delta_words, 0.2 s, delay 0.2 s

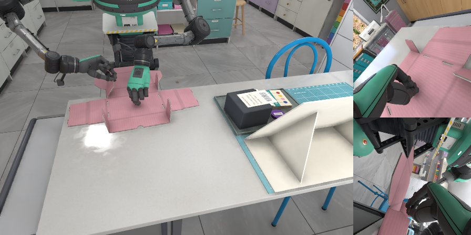R -254 485 805, 87 44 -24, 28 -3 96, 0, tips 15 41 124, 23 50 125, 7 50 125, -9 40 64, -21 39 57. L -145 519 691, -1 100 0, 17 0 99, 0, tips 14 -46 122, 22 -44 123, 6 -47 123, -10 -43 56, -22 -42 51. Base. Camera 1284, 1 65 76, 100 -2 0

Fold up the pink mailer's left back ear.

R left 3 up 6 away 3 tipaway 0 open 1t501504498i500498499m500499499r500501497l500501499 L right 1 down 13 tipaway 0t508464476i495516491m498518488r500500500l500500500 B500500500
